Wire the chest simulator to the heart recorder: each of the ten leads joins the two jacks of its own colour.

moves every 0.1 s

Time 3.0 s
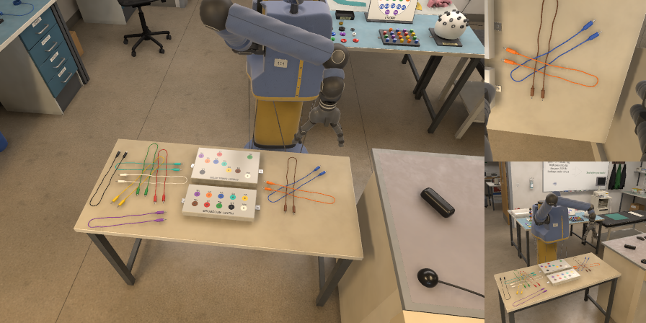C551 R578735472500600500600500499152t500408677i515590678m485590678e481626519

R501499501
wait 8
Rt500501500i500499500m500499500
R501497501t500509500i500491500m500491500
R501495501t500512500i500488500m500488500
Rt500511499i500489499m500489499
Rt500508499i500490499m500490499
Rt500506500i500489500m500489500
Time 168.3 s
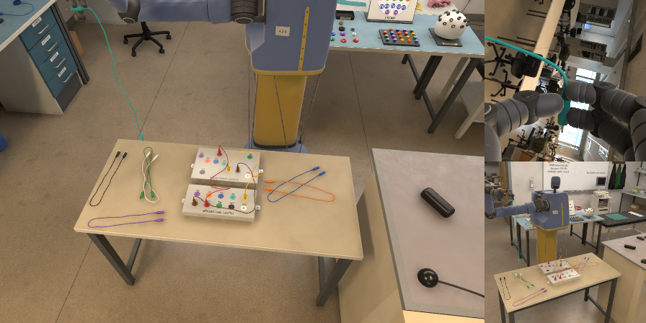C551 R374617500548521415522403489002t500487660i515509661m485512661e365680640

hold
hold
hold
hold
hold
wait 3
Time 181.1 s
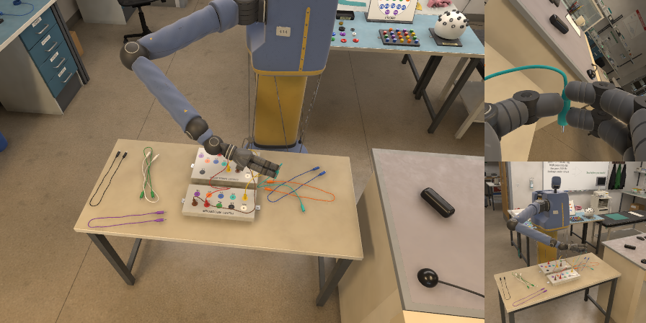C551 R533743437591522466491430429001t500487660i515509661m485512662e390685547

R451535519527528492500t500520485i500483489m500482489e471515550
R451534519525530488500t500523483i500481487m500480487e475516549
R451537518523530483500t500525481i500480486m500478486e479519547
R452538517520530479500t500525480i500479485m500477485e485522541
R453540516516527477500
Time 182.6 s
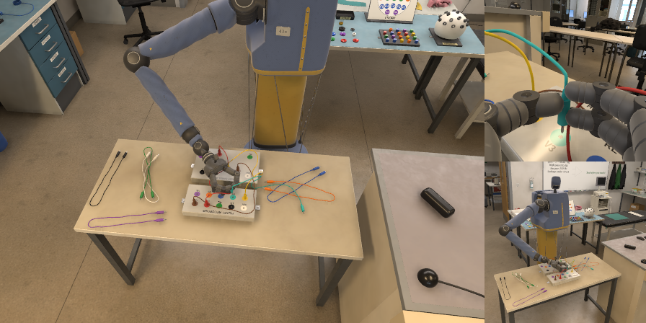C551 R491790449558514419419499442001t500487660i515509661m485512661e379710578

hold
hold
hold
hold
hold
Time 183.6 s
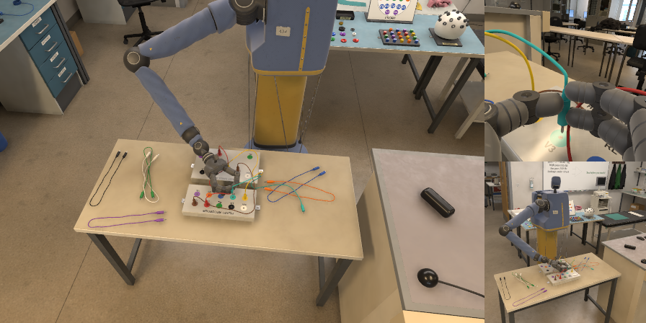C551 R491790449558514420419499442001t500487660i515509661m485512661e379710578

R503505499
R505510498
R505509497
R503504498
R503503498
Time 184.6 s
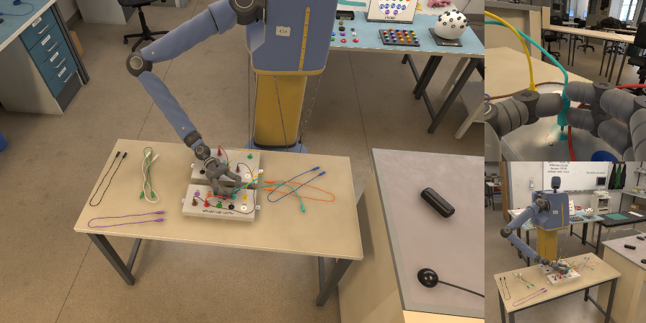C551 R492796447558514419419499442001t500487660i515509661m485512661e381714575

hold
hold
hold
R500501503
R498502506
R497502507
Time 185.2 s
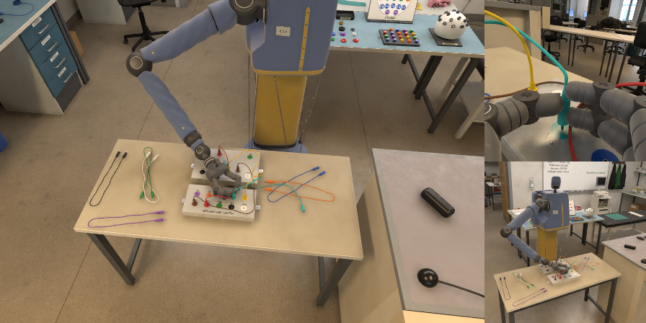C551 R492796448558514419419499442001t500487660i515509661m485512662e381714575

R497504507
R498504505
R498505505
R499507504e501501498
R499508504e501501498
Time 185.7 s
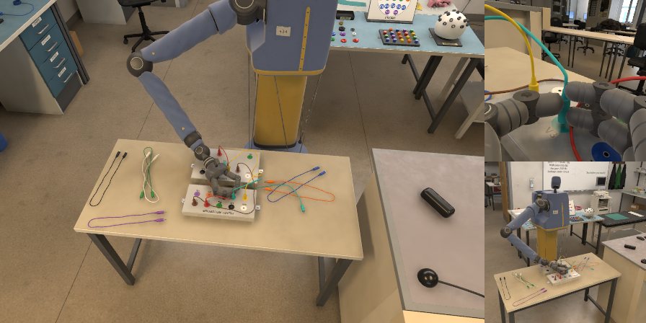C551 R491797449558513419419499442001t500487660i515509661m485512662e382715575

R499508504e501501499
hold
hold
hold
hold
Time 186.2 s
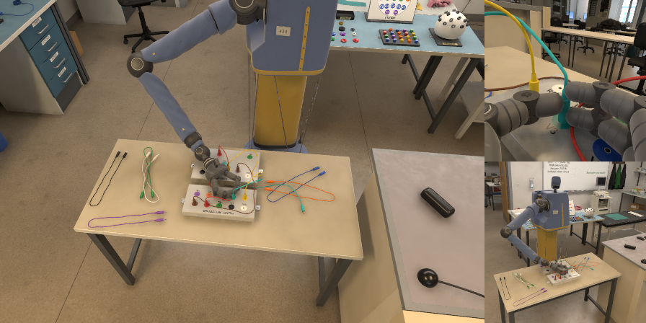C551 R491798449558513419419499442001t500487660i515509661m485512663e382715575

hold
hold
R499501502t500525481i500480487m500477485
R500498501t500516487i500488491m500486489
R500497501t500502496i500502497m500499495
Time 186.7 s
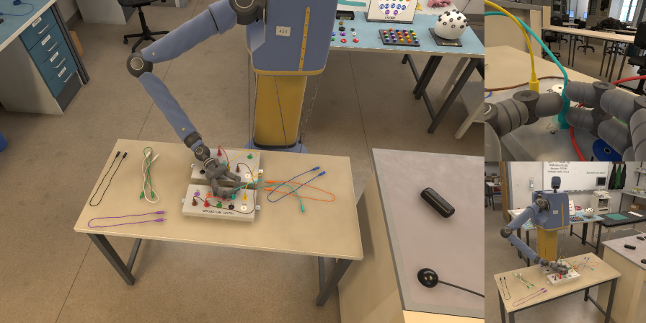C551 R491798449558513419419499442001t500486660i515509661m485512663e382715575

Rt500494499i500509499m500506497
Rt500493499i500510500m500507498
Rt500492500i500509501m500507500
R499497503t500497500i500504501
R497495506i500501500m500501500
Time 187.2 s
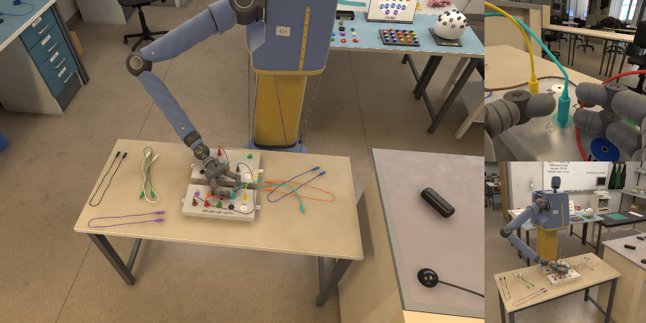C551 R490798450558514419419499442018t500479659i515519660m485520660e381714576

R496490509t500501500
R496483509i500499500m500499500
R497470506
R504458502500500502500e490478509
R520457498498497515500e492472500
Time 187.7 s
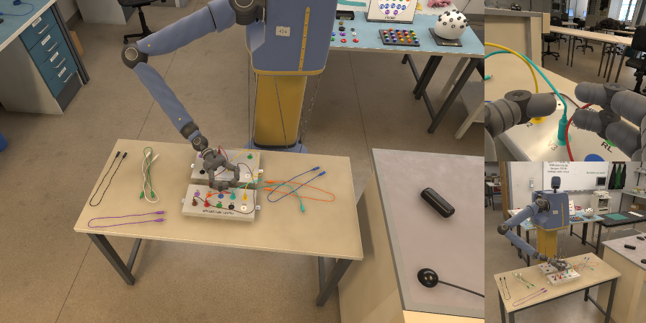C551 R490784452557516419419496442017t500480659i515519660m485519660e377707581

R536462495496494529500e497473489
R541474495495491538500e502477481
R539487496495488542500e507479472
R538493496495485543500e512480463
R539495495496482542500e518479454
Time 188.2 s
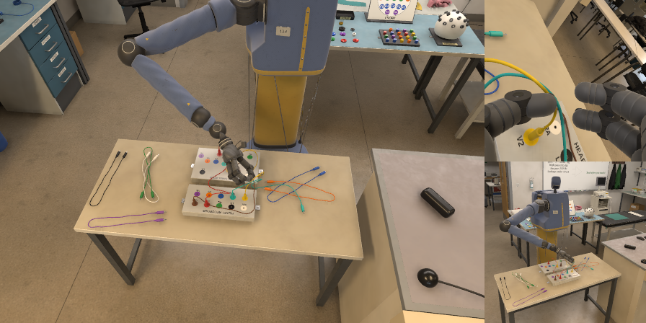C551 R509776450552543426449446433017t500480659i515519660m485519660e379695569

R539496495498479541500e524475446
R539496495499477541500e533471437
R539496495500475539500e541467432
R538496495501474536500e548469433
R536496495503474533500e551472436
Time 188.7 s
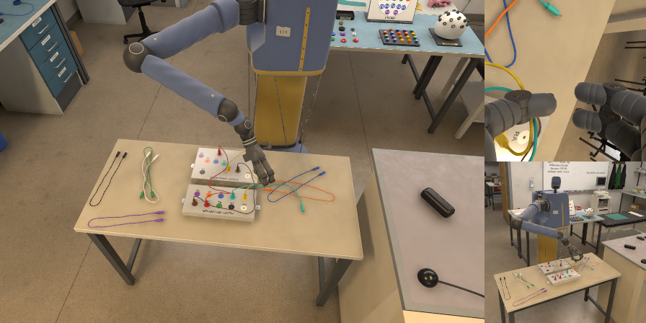C551 R529776447537574444533434433017t500480659i515518660m485519660e397681537

R534496496504474530500e553483443
R534498496505474528500e557484445
R534499496506473526500
R535500496507471525500
R535503496508470523500
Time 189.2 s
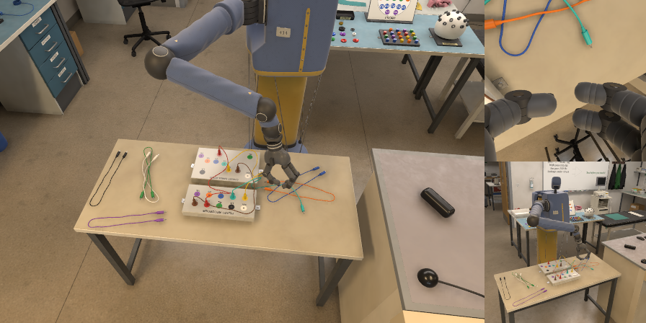C551 R544776445522590463583463458017t500480659i515518660m485519660e426670510

R536508497509470522500
R536514497510470519500e573485464
R537519496510471517500e576492468
R537526496509475514500e572500474
R536537497506485508500
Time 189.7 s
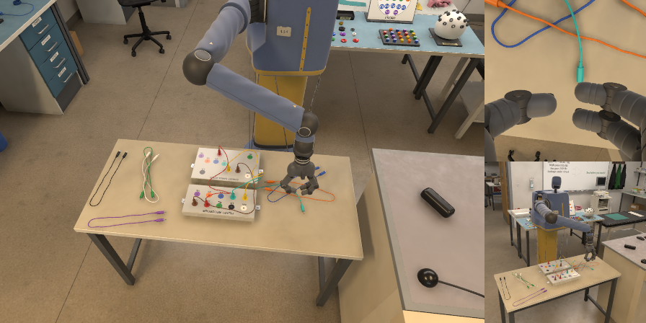C551 R564787443502599487600499508017t500480659i515518660m485519660e464663492

R530542497502494503500
R517541499
R506532501
R501517501
hold
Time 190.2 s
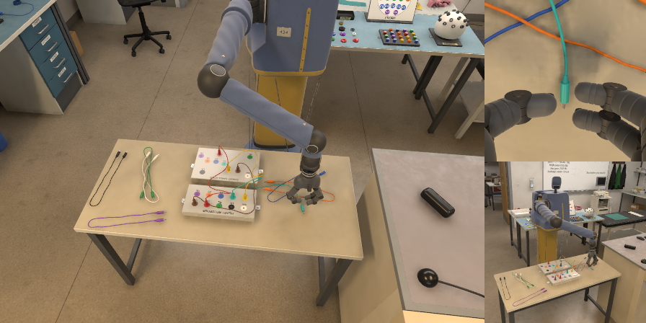C551 R570803442502599488599500511017t500480659i515518660m485519660e476675489

hold
hold
R500509501500499500500e504506499
R500518501500498500500e506510499
R500520501500498500500
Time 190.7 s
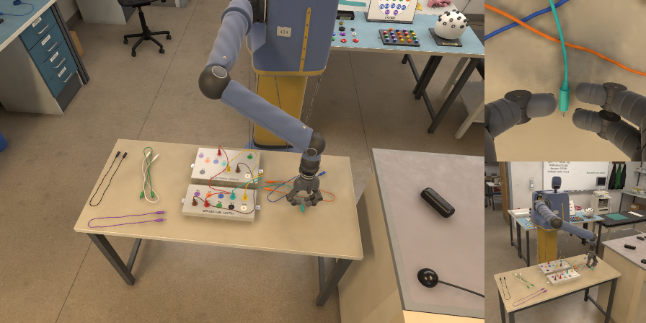C551 R570808442502599488599500512017t500480659i515518660m485519660e477676489

R501515500
R500512502
R501507502
R501503501
hold
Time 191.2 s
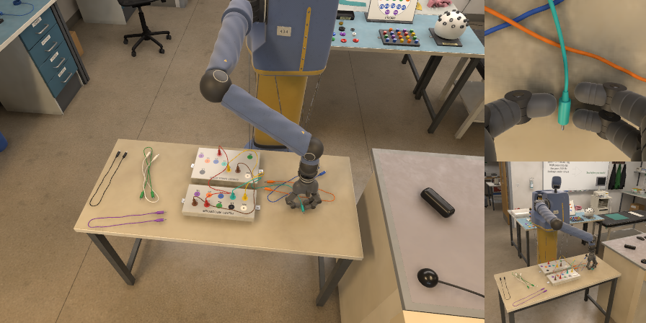C551 R570813442502599488599500513016t500480659i515518660m485519660e478680489

hold
R500500500
R500501500
R501501501i500501501
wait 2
Ri500502502
Rt500504500i500498501m500496500
Rt500505500i500496501m500495500
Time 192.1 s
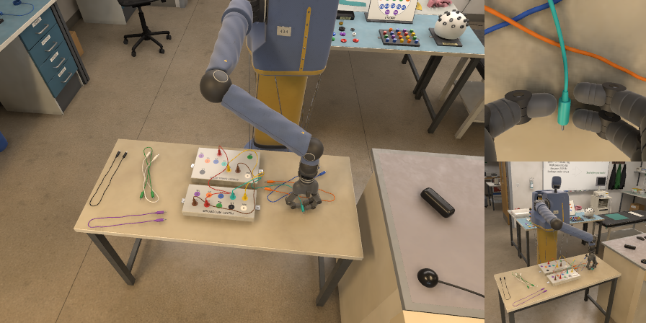C551 R570813442502599488599499513015t500480659i515517659m485518660e478681489

R500500500t500505500
Rt500504500i500496501m500495500
Rt500504500i500496501m500495500
Rt500498500i500496501m500501500
Rt500503498i500498500m500497499
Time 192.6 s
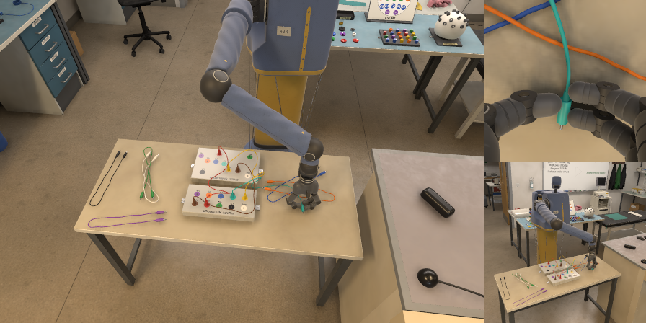C551 R570813442502599488599499513006t500485659i515512660m485513661e478681489

R500499501m500496498
R501496501
R501491501
R501486501i500498499
R501480501t500504498
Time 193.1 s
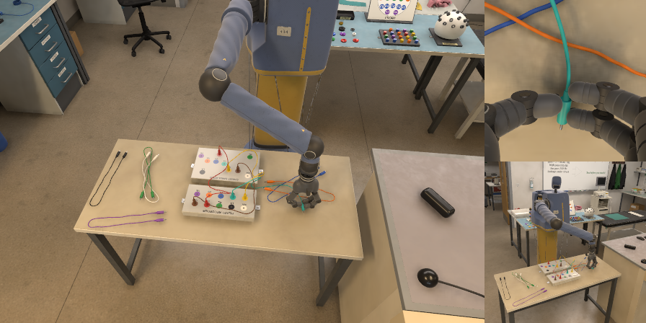C551 R570810442502599488599499513004t500486658i515512660m485512660e477679489

R501477501
R501484501t500505498i500497498m500496498
Rt500505497i500496498m500495498
Rt500506497
Ri500496498m500494497
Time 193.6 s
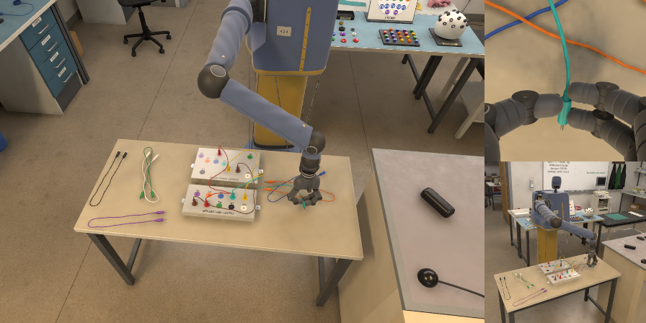C551 R570805442502599488599500513003t500486658i515511660m485513660e476676489

R500496501
R499482501t500507496i500495497e498489500
R497467503m500493497e493479501
R487455509e480473505
R476452516501501499500t500508495i500494497m500492496e468470509
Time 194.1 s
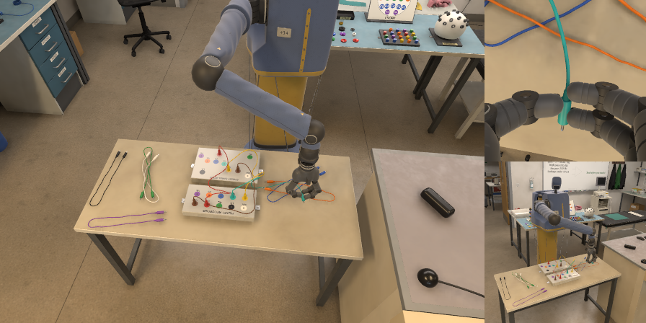C551 R567793443502599487599500513003t500486659i515511659m485513661e472667490

R467456521503505495500e450472516
R463461523505509490500t500509494m500491495e436482523
R461474524508512486500e426501530
R463479521510514483500t500510494i500493497m500490495e425511535
R464485521511515482500e426519540
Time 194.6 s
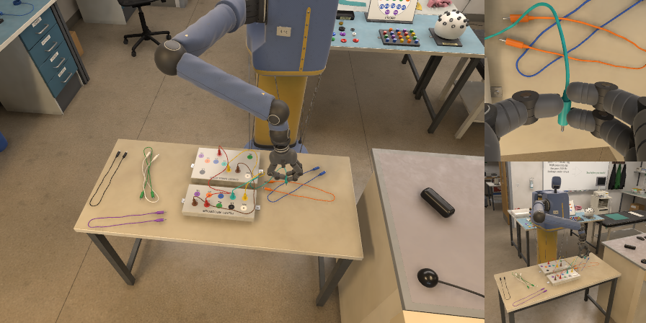C551 R547775456522597496597477492003t500486659i515510659m485512660e439660503

R464490522513516482500t500511493i500492496e429524543
R461496524515516481500e431530548
R459498524516516480500t500513492i500492495m500489494e435528553
R455502527519517480500
R452501528521518479500
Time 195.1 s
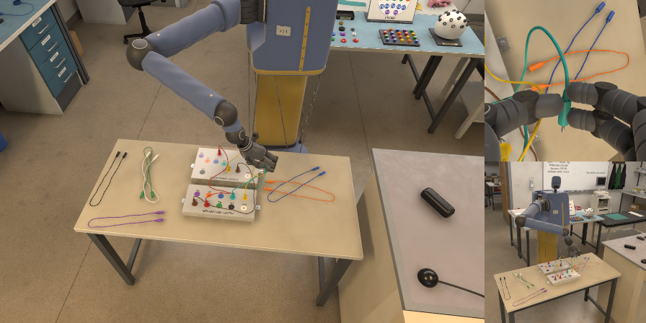C551 R526773468554583510577455455002t500487659i515510659m485513660e404673529

R448503530525517478500t500514492i500490495m500487494
R445503532528517477500
R444503534530516477500t500515491i500489494m500486493e463526558
R443504535532514477500e471522550
R444505534534511478500t500516489i500488493m500485492
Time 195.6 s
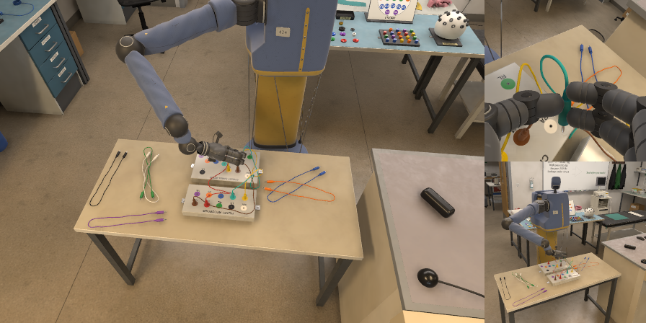C551 R501773484583551523545463419002t500487659i515510660m485512661e382687560

R445507534535509479500
R451517531530506482500
R461531525521503487500t500517488i500487492m500484491
R476538517512501493500
R491536508506500497500
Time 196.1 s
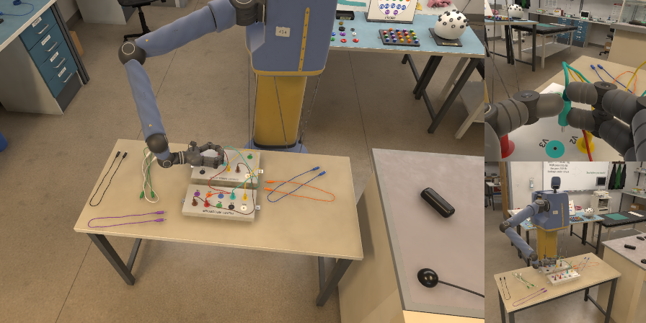C551 R478783497594515529530494405002t500487659i515510660m485512661e379697569

R499525503t500519487i500486491m500483490
R502511502
hold
R501499502t500520486i500485491m500482490
hold
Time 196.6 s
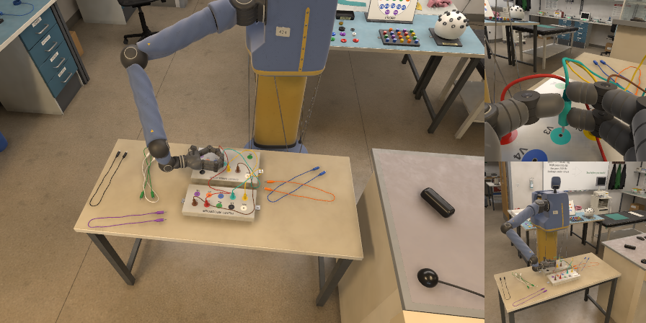C551 R478790498595514530531495405002t500487659i515510660m485513661e381701567

R501499500t500521485i500484490m500481489
hold
Rt500521484i500483489m500480488
hold
hold
Rt500523483i500482488m500479487
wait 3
R504504503502500501500t500524481i500481487m500477486
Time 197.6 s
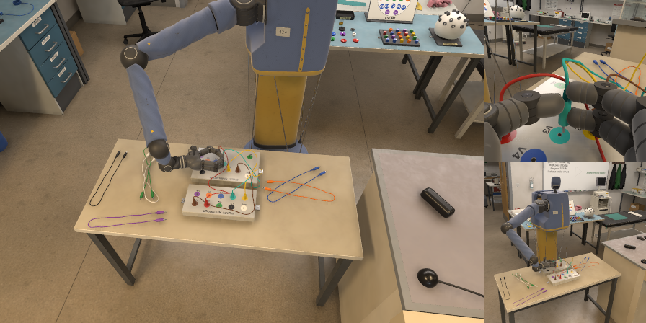C551 R478790497594514530531495405001t500487659i515510660m485513661e381700566

R506508504504500501500
R507508504503500501500
R505505503e504502496
Re503499497
hold
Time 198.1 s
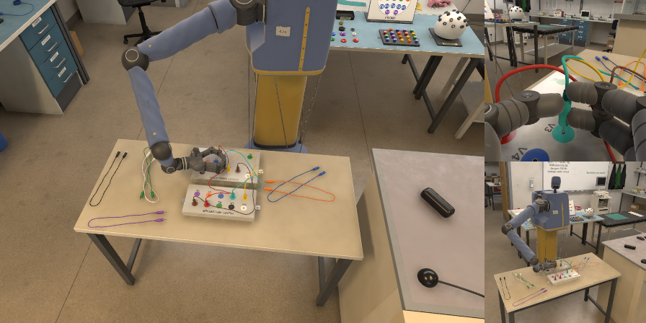C551 R480794499594514530531499405001t500487659i515510660m485513661e382702565

R501499501
hold
hold
R503499502
R504500502
R504501502
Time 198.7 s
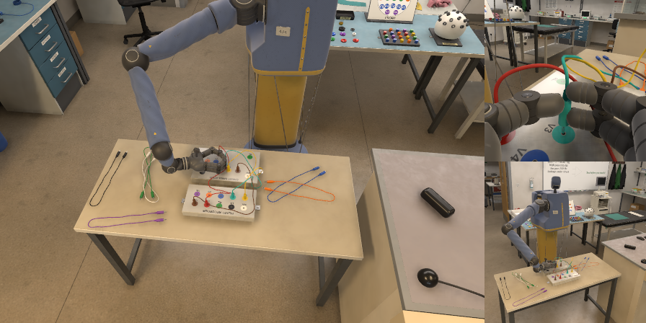C551 R481794499594514530531499405001t500487659i515510660m485513661e382703565

R503501501
R501502501
R500503501
hold
hold
hold
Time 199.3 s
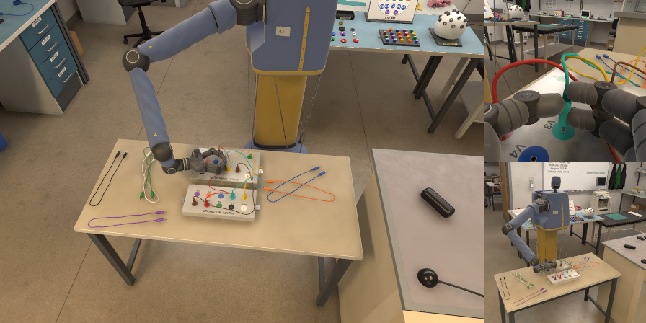C551 R481796499594514530531499405001t500488659i515510660m485513661e383703565

R499500500
R497501499
R496502499
R496502499
R497503499
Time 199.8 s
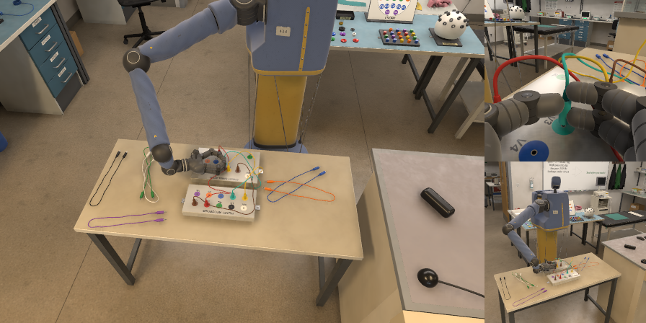C551 R480797498594513530531499405002t500487660i515510660m485512662e384703563

R498505500
R498506501
R498507501500501501500
R499505500
hold
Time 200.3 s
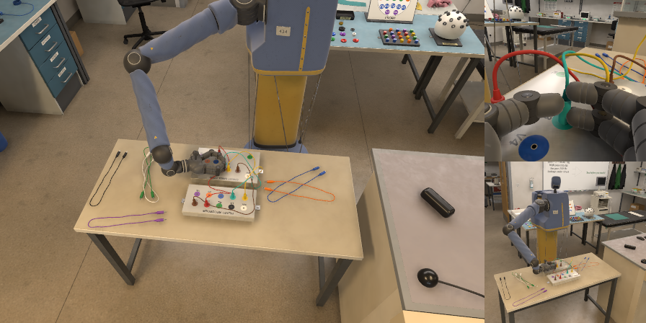C551 R480798498595513530530499405002t500487660i515510660m485512662e384705563

hold
R499501500t500522483i500482489m500479486
R499498500t500511491i500493495m500490492
Rt500498497i500504499m500502497
Rt500493499i500509500m500506498
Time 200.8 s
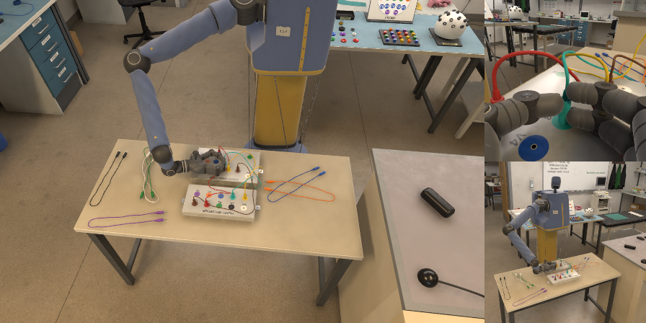C551 R480798498595513530530499405003t500486659i515511659m485513661e384705563

R500497501t500492500i500510501m500507499
R501497501t500494501i500507501m500506500
R499496500t500498500i500502500m500502500
R495495499
R492490498i500499500
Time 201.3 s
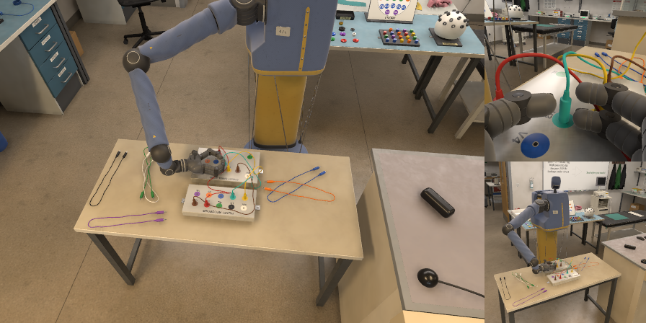C551 R478797498595514530530499405018t500479659i515519660m485519660e383703564

R492483498
R496471499
R504460500498499500500
R522457501487497501500e491480512
R539462501474495502500e491479509
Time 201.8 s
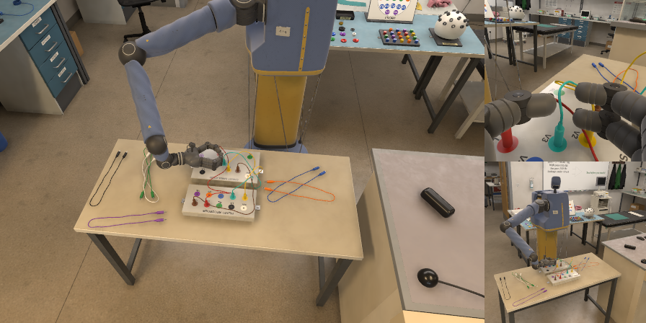C551 R479782497594517530532493405017t500479658i515519660m485519660e379696569

R547474500464492503500
R547487500459489504500
R547495499457486504500
R547496500458484504500
R548496501459481505500e510486476
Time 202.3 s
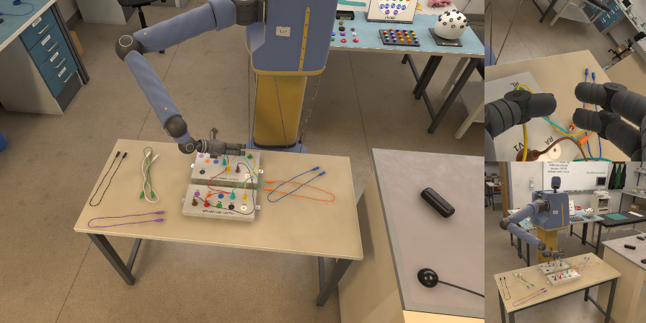C551 R503776496586543528551437442017t500479658i515519660m485519660e380688565

R548496501460479505500e513484472
R547496500462477506500
R547497501463475506500
R548497501464473507500
R547497501466471507500e530482456
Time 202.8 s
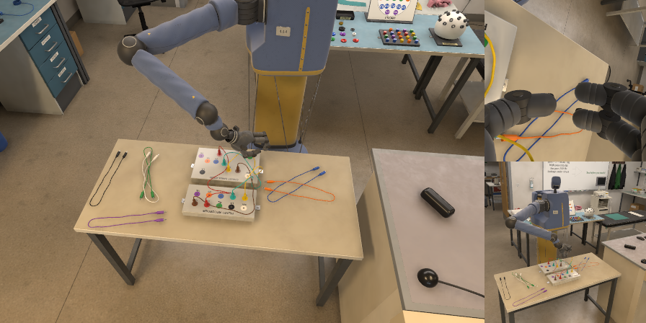C551 R527776497569569523566427520017t500479658i515519660m485519660e390680547

R548496500468469507500e537478450
R548497501470467508500
R549497502472466509500
R548497502475465510500
R547498501477463510500e562495449
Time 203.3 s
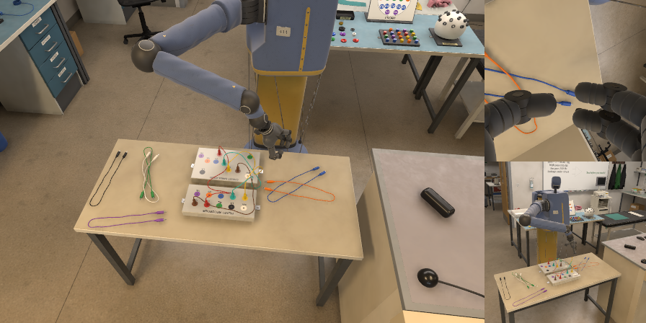C551 R552776496546588516539464585017t500479658i515519660m485519660e415669519

R547499501479462511500
R545503502482464510500
R543507502485465510500
R542514502487468510500e570512467
R543520501489471510500
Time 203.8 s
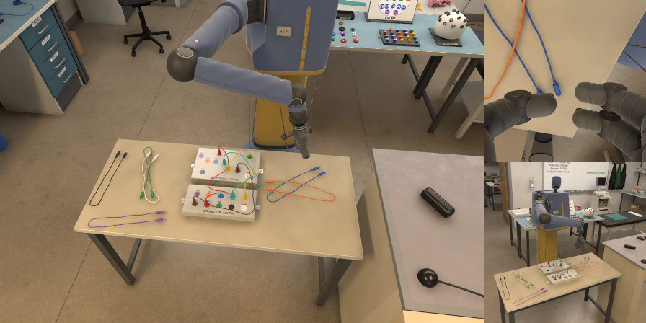C551 R572778496523597510484494599017t500479658i515519660m485519660e453666496

R542529502493475508500
R539536501496485505500
R530543502498495502500
R516540501
R505532501499501500500e507522500
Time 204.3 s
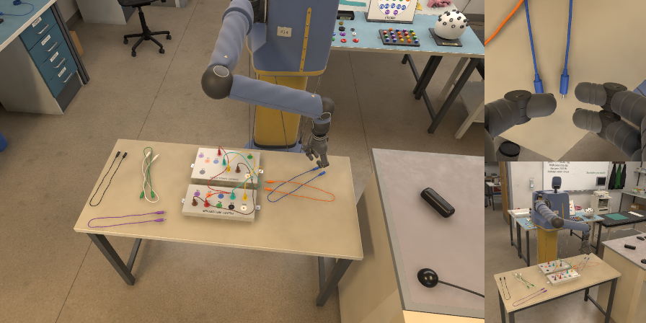C551 R591798496511599506455499590017t500479658i515519660m485519660e480678489

R500517501e502510500
Re500502500
hold
hold
R501509501
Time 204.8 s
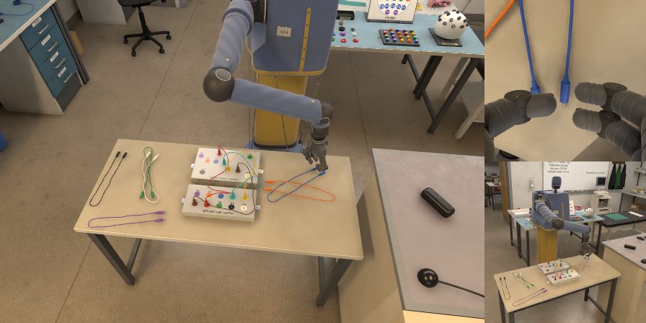C551 R591803496511599505456500590017t500479658i515519660m485519660e481680489

R500517501
R500520501
R500516501
R501511501
R501507501
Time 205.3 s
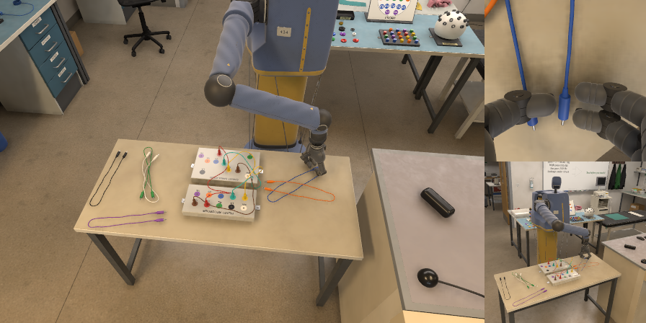C551 R591811496511599506456500590017t500479658i515519660m485519660e482686489

R501504501
hold
hold
hold
R501500501
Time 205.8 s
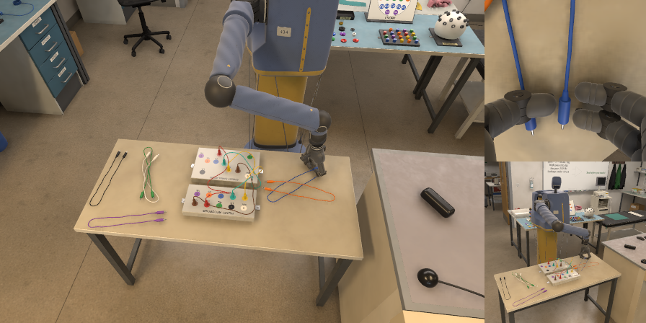C551 R591813496511599505456500590017t500479658i515519660m485519660e482686489

R501501501
hold
hold
Rt500504500i500496500m500496500
R502500502t500505500i500495500m500495500
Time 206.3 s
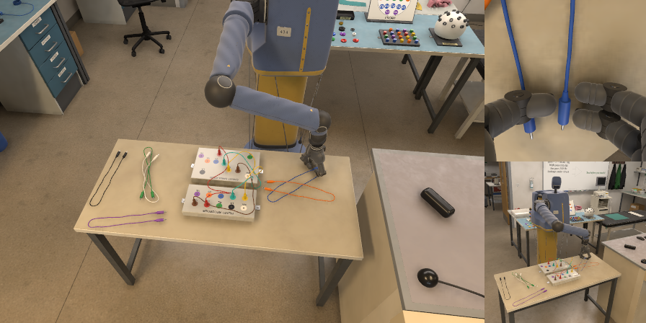C551 R591813496511599505456500590017t500480658i515518660m485519660e482687489

Rm500495500
Rt500504500i500496500m500495500
Rt500503500i500496500m500495500
Rt500499500i500496500m500499500
R501498501t500500499i500500501m500499499
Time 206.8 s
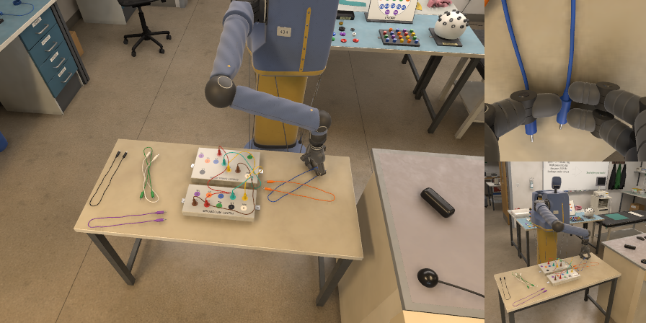C551 R591813497511599505456500590006t500484659i515512660m485513661e482687489

R501495501t500503498i500498499m500497498
R501491500
R501486500m500497499
R501480501t500504499i500498499
R501477502t500504498m500496498
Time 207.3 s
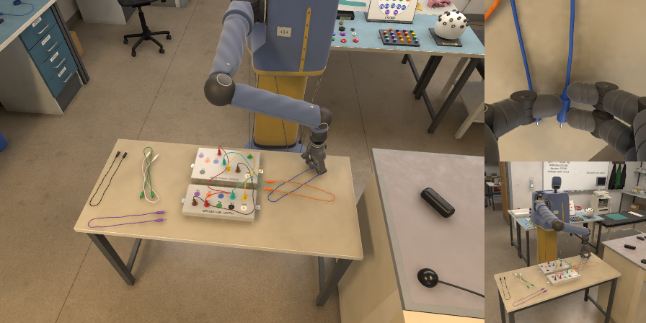C551 R591808497511599505456500590004t500485658i515511659m485512660e481684489

R501484501t500505498i500497499m500495498
Rt500505497
Rt500506497i500496498m500494497
Rm500493497
hold
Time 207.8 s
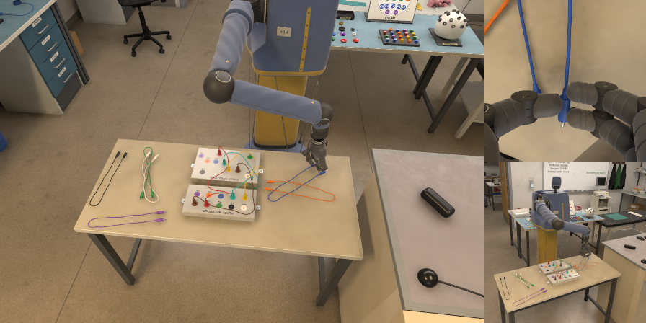C551 R591804497511599505456500590004t500485659i515510660m485513661e481681489

Rt500507496i500495497m500492496
hold
Rt500509495m500491495
hold
R501492501i500494497m500490495
